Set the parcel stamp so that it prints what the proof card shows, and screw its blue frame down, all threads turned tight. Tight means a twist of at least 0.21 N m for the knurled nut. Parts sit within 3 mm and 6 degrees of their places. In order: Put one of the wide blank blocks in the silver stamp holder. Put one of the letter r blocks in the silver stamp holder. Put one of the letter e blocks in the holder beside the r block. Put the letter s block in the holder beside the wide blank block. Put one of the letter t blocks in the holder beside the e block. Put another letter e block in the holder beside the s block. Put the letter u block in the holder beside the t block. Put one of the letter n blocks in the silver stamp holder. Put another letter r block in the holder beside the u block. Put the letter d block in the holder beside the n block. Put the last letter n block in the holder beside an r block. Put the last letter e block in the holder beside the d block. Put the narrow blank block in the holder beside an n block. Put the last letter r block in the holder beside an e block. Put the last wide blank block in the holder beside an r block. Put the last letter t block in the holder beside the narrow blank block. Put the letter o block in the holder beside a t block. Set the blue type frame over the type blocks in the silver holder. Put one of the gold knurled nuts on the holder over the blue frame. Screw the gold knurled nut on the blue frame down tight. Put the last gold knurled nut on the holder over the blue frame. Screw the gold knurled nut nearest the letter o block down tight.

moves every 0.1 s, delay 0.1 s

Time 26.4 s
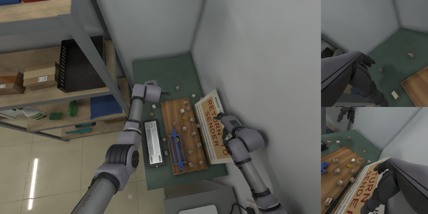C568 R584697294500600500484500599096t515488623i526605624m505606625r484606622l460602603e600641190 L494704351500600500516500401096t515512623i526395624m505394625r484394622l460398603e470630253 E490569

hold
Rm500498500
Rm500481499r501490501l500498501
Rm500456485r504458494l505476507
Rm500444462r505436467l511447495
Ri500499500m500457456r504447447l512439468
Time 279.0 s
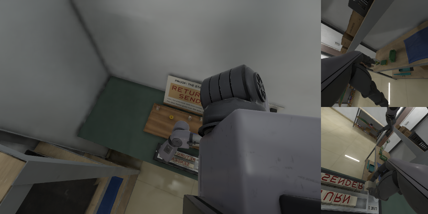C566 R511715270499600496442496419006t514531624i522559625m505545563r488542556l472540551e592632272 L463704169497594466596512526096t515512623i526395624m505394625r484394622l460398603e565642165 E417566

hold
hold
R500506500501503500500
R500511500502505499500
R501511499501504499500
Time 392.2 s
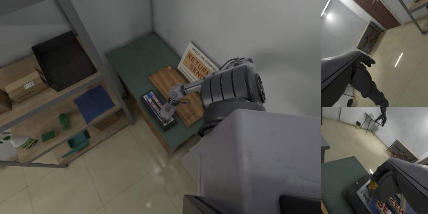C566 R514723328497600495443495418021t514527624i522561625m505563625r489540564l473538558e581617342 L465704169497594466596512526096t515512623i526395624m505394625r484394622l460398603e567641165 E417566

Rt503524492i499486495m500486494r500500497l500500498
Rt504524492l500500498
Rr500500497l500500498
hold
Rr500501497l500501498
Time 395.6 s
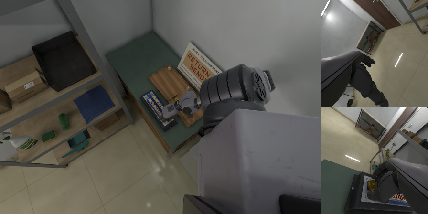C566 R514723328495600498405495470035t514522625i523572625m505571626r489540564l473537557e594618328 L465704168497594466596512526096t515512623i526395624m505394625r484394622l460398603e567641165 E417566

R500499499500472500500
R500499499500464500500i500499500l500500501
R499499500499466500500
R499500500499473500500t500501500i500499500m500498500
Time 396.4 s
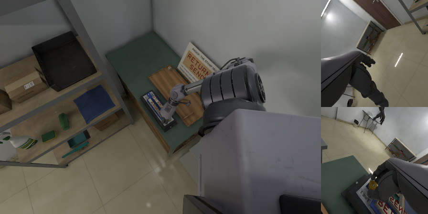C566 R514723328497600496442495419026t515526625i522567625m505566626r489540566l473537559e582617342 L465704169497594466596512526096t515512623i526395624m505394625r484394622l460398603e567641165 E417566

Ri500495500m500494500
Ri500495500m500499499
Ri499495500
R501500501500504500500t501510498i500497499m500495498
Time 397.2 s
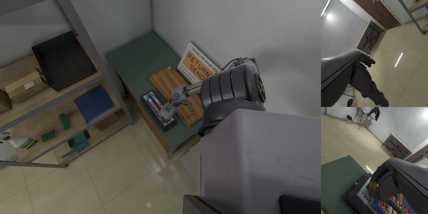C566 R514723328497600496433495426021t514527624i522562625m505563625r489540563l473537558e583616341 L465704168497594466596512526096t515512623i526395624m505394625r484394622l460398603e567641165 E417566

Rt504522493i499489496m500486494l500500498
Rt505525492i499488496m500485494r500500497l500500498
Rt505526491i499487495m500484493r500501497l500500498
Rl500500498
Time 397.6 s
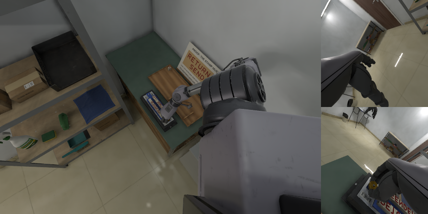C566 R514723328497600496430495429020t513527624i522562625m505563625r489540560l473537555e584616341 L465704168497594466596512526096t515512623i526395624m505394625r484394622l460398603e567641165 E417566

Rr500501498l500501498
hold
R500500501500506500500t506525491r500501498l500501498
R499500502500513500500
R499500502500516500500
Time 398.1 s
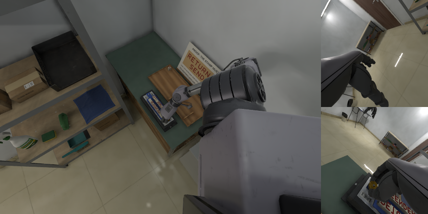C566 R514723328497600496428495431020t513527624i522561625m505563625r488541557l473538553e585616340 L465704169497594466596512526096t515512623i526395624m505394625r484394622l460398603e567641165 E417566

R499500502500517500500r500501499l500501499
R500500502501515501500
R500500502501514501500
R500500502500511500500
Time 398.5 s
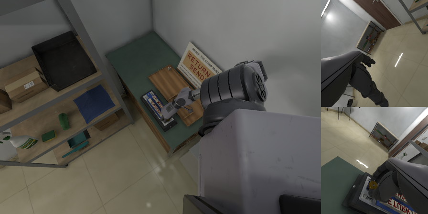C566 R513723328496600497414495449020t512527624i522562625m505562625r488543556l472539551e589616336 L465704168497594466596512526096t515512623i526395624m505394625r484394622l460398603e567641165 E417566

R500499502500509500500t509525492l500501500
hold
hold
hold
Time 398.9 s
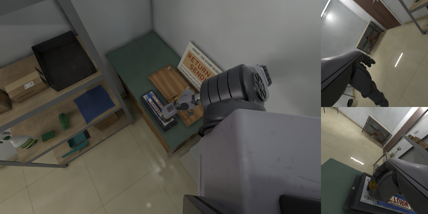C566 R513723328495600497409495460020t512527624i522561625m505563626r488543555l472540551e592617333 L465704168497594466596512526096t515512623i526395624m505394625r484394622l460398603e567641165 E417566

Rt506516496i499493498m500490496
Rt501503500i500499500m500498500
Rt500499500i500501500m500501500
hold
R500500502500501500500t500500499i500500499m500501499
R500500501t500499500i500500499
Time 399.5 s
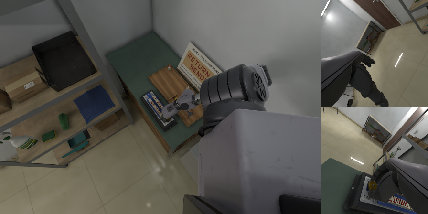C566 R513723328495600498409494460024t512525624i522564625m505564626r488543555l472540551e592617333 L465704169497594466596512526096t515512623i526395624m505394625r484394622l460398603e567641165 E417566

Rt500496500i500503500m500504500
Rt501494500i501507500m500507500r500498504l500498503
Rt502497500i501508500r500497506l501498505
Ri500505500r500497507l501498506
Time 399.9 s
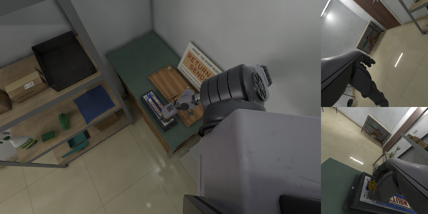C566 R513723328495600498408494461033t513521624i522569625m505569626r488542557l472539552e592617332 L465704169497594466596512526096t515512623i526395624m505394625r484394622l460398603e567641165 E417566

Rt502501501r500499506l500499505
Rr500500505
Rt501501500i500499500l500500502
hold
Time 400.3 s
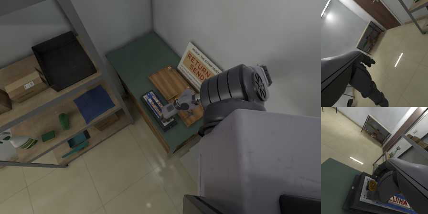C566 R513723328495600498408494461036t515521625i523572625m505572626r489540565l473538558e592617332 L465704169497594466596512526096t515512623i526395624m505394625r484394622l460398603e567641165 E417566

Rl500500501
R500498501
R501491504
R501487512
R500490527501499499500
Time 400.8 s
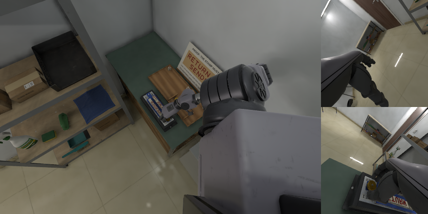C566 R513721329495600498408494461035t515522624i523571625m505572626r489540566l473538559e592615334 L465704168497594466596512526096t515512623i526395624m505394625r484394622l460398603e567641165 E417566

R500496539
R501499543500498499500
R501500542500498499500
R503500540500499499500
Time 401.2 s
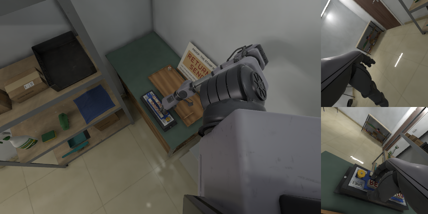C566 R514719346496600498409496459035t515522624i523571625m505572626r489540566l473538559e580603353 L465704169497594466596512526096t515512623i526395624m505394625r484394622l460398603e567641165 E417566

R511500540500499499500
R518499543500499499500
R527500539500499499500
R537503531500499498500
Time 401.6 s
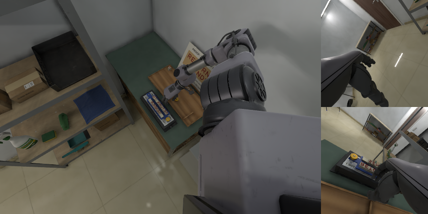C566 R518719362498600499410497457035t515522624i523571625m505572626r489540566l473538559e573599359 L465704169497594466596512526096t515512623i526395624m505394625r484394622l460398603e567641165 E417566

R535512521
R522524512501500499500
R511526504
R503519500
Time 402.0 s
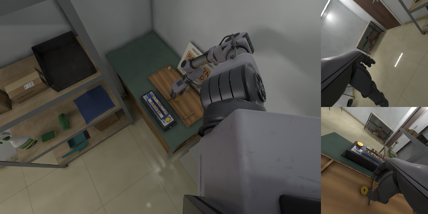C566 R531724372499600500410499457035t515522624i523571625m505572626r489540566l473538559e574605356 L465704169497594466596512526096t515512623i526395624m505394625r484394622l460398603e567641165 E417566

R501511501
R500505500
R500501500500500500500
hold
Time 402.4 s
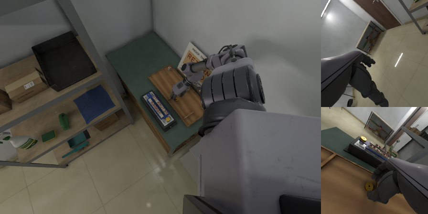C566 R532729372499600500410499457035t515522624i523571625m505572626r489540566l473538559e573611352 L465704169497594466596512526096t515512623i526395624m505394625r484394622l460398603e567641165 E417566

R500500500
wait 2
R500501500
R498505500
R496510499
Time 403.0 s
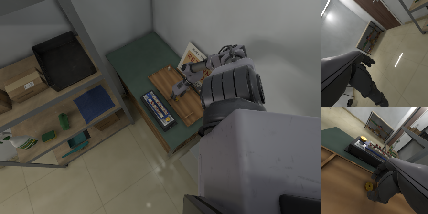C566 R532730372499600500410499457035t515522624i523571625m505572626r489540566l473538559e573612352 L465704169497594466596512526096t515512623i526395624m505394625r484394622l460398603e567641165 E417566

R496512499
R498513499t500501500m500498499
R499511500t500504500i500496500m500494499
R500508500m500495500
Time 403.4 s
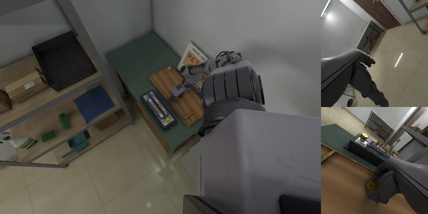C566 R531734372499600500410499457034t515522624i523571625m505572625r489540566l473538559e570618349 L465704169497594466596512526096t515512623i526395624m505394625r484394622l460398603e567641165 E417566

R500504500t500504500m500496500
Rt500503500i500496500m500496500
Rt500503500m500495500
Ri500496500
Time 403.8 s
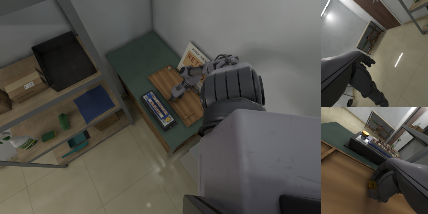C566 R531736372500600500410500457025t515526624i522567625m505566625r489540566l473538559e569620348 L466704169497594466596512526096t515512623i526395624m505394625r484394622l460398603e567641165 E417566

Rt500499500i500496500m500501500
Rt500501500i500501500m500499500
Rt500506499i500499500m500497499r500500499l500500499
Rt500511498i500497499m500494498r500500497l500500497
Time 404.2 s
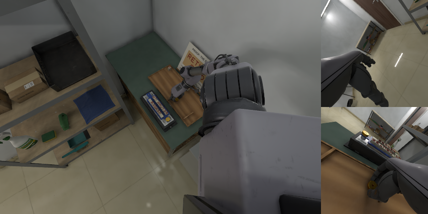C566 R531736372500600500410500457024t515526624i522565625m505564625r489540566l473538559e569620348 L465704169497594466596512526096t515512623i526395624m505394625r484394622l460398603e567641165 E417566

R500500499t501513497i500494499m500493498
R499493499r500500497
R497484500t501513497i500494499m500493498r500500497l500500498
R492471502500496500500i500494498m500493497l500500498
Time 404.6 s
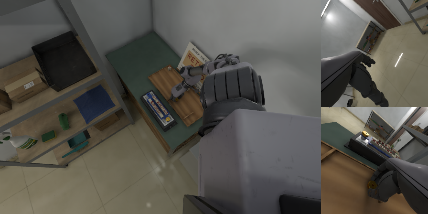C566 R530735372499600500410499457021t515528624i522564625m505563626r489540563l473538557e570618348 L465704168497594466596512526096t515512623i526395624m505394625r484394622l460398603e567641165 E417566

R483465502499491500500r500500497l500500498
R465470501499484500500r500501497l500500498
R451480502499477500500
R442487502500473501500r500501498l500501498
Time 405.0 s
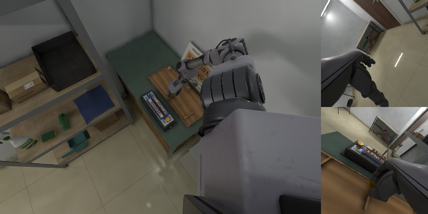C566 R523723372500600499416500445021t515528624i522564625m505563625r489540559l473538554e570607356 L466704169497594466596512526096t515512623i526395624m505394625r484394622l460398603e567641165 E417566

R441491504500472500500
R440492504500471500500r500501498l500501498
R442493504501472500500
R452495504501477500500
